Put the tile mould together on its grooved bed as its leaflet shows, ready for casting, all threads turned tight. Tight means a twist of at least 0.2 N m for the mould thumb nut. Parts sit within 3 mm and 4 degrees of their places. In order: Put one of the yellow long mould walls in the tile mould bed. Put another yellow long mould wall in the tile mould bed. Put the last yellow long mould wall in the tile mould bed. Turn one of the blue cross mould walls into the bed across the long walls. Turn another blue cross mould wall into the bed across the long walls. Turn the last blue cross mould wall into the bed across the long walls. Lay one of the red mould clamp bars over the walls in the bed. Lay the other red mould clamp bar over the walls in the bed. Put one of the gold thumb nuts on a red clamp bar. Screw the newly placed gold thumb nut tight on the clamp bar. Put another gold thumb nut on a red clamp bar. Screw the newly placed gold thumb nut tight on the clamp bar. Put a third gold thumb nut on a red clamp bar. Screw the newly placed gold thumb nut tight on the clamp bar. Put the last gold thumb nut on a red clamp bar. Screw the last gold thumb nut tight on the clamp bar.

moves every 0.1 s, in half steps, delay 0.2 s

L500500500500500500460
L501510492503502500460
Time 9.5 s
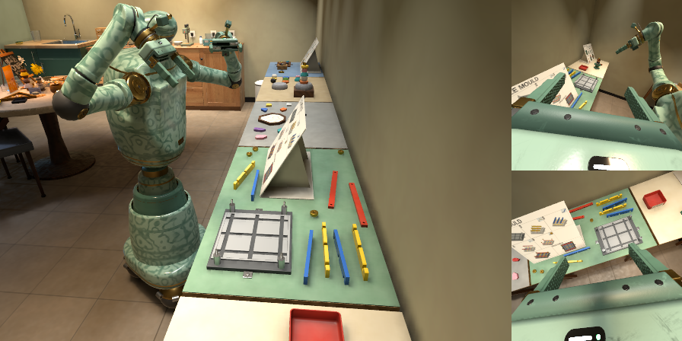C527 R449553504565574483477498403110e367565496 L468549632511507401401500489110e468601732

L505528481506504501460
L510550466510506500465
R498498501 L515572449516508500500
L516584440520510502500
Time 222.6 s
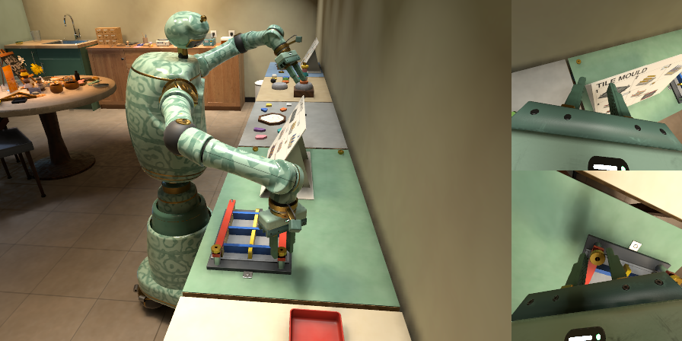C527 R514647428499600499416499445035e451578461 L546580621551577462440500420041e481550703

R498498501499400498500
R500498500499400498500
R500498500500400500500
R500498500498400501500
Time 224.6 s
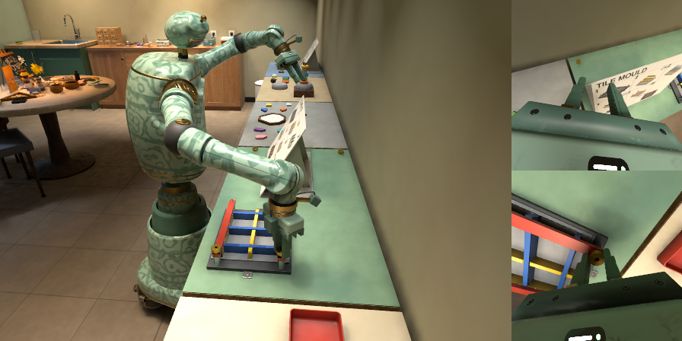C527 R514647428499600499543500410025e451578461 L546580621551577462440500420041e481550703

R500498500499608498500
R500498500500608500500
R501498502500608500500
R501498502499608498500
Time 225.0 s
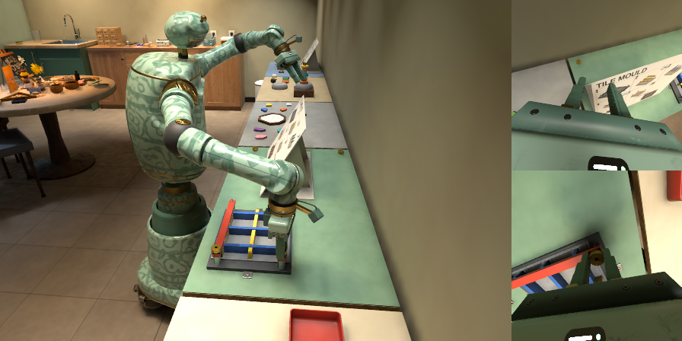C527 R514647428499600499463499407025e451578461 L546580621551577462440500420041e481550703

R501498502499608498500
R501498502500608500500
R501498502502608499500
R501498502502608499500
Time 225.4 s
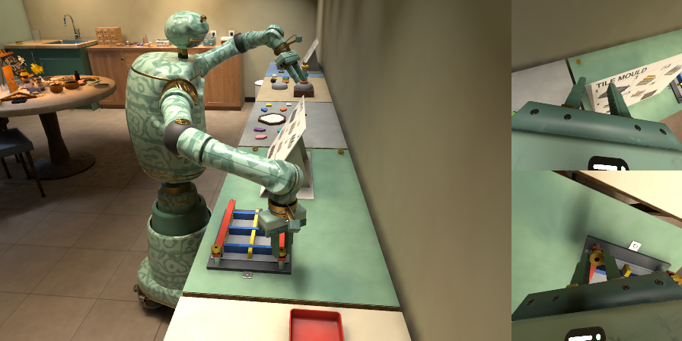C527 R513647428499600498407498464025e451578461 L546580621551577462440500420041e481550703

R502498503500608500500
R504498502499608498500
R504498502501608497500
R504498502501606497500
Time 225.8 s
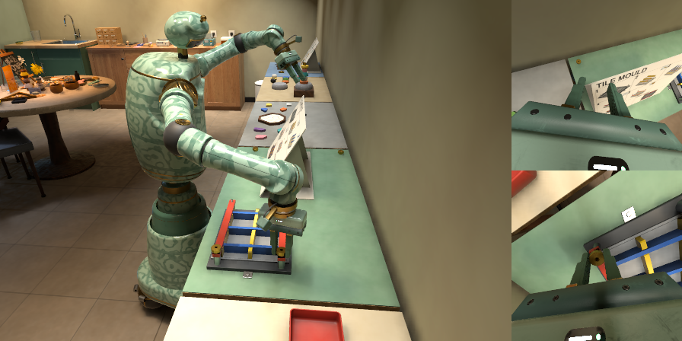C527 R513647428498600498410499544025e451579461 L546580621551577462440500420041e481550703

R504498502501608497500
R504498502501608497500
R506498501501604497500
R504498499499588498500
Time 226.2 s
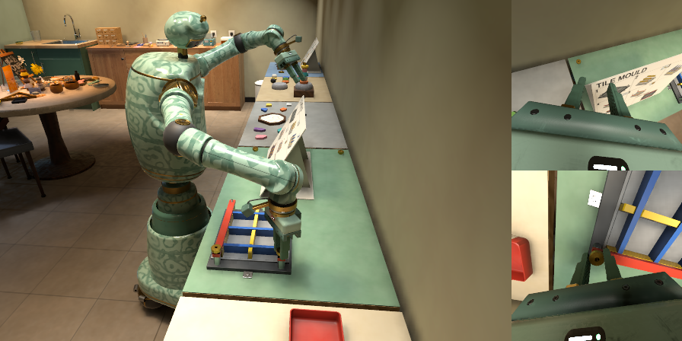C527 R513647428498600499472501596025e451578461 L546580621551577462440500420041e481550703

R504498499499562498510
R504498499499518498500
R504498499499476498500
R500500500500438500500
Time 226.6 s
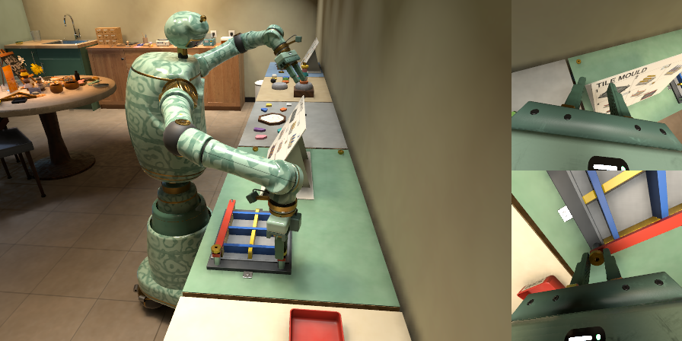C527 R513647428498600499536502593026e451579461 L546580621551577462440500420041e481550703

R498498501500412500500
R498498501500402500500
R500500500500398500500
R500500500500400500500
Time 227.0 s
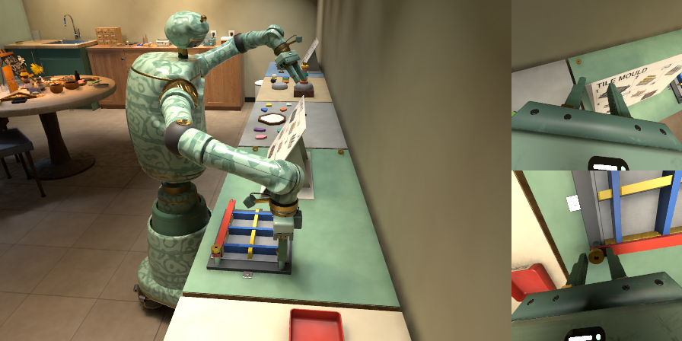C527 R514647428499600499496501600035e451579461 L546580621551577462440500420041e481550703

R500498500500400500500
R497498499500400500500
R498500501500400500500
R500500500498400501500
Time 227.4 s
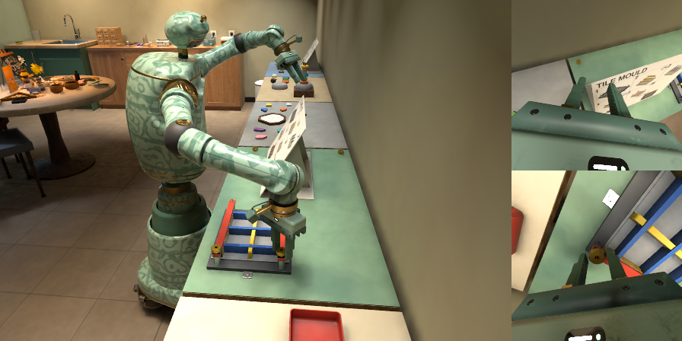C527 R514647428499600499428500569035e451579461 L546580621551577462440500420041e481550703

R500498500498400501500
R500498500500400500500
R498498501500400500500
R498500501500400500500
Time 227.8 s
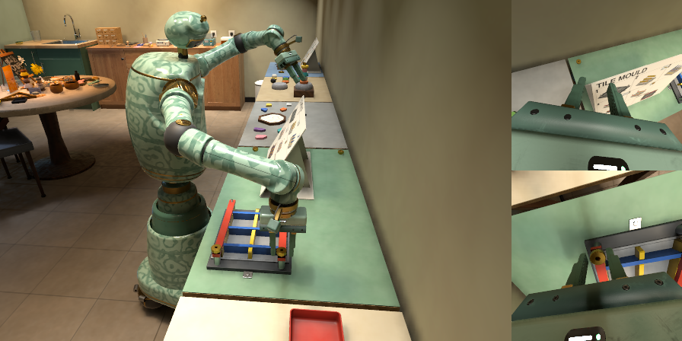C527 R514647428499600499400499499035e451579461 L546580621551577462440500420041e481550703

R499500498500400500500
R500498500500400500500
R500498500500398500500
R500498500500400500500
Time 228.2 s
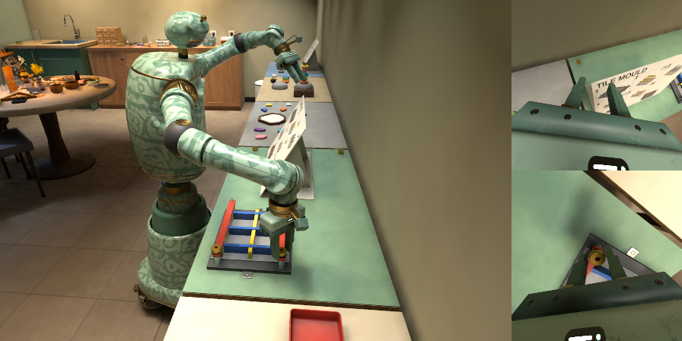C527 R514647428499600499428498430035e451579461 L546580621551577462440500420041e481550703

R500500500500400500500
R498500501500400500500
R498498501500400500500
R500498500500400500500
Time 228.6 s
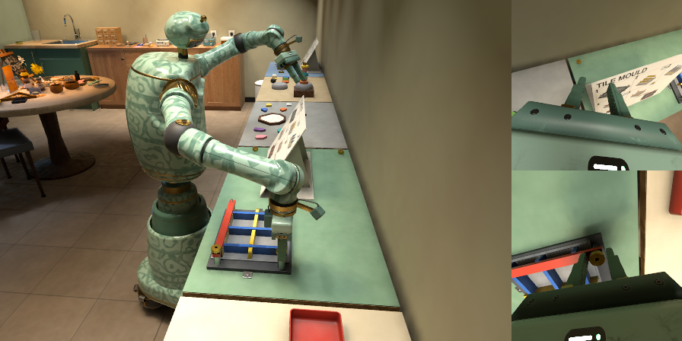C527 R514647428499600499497499400035e451579461 L546580621551577462440500420041e481550703

R499498498500402500500
R500500500500418500500
R498500501500444500484
R498498501500494500500
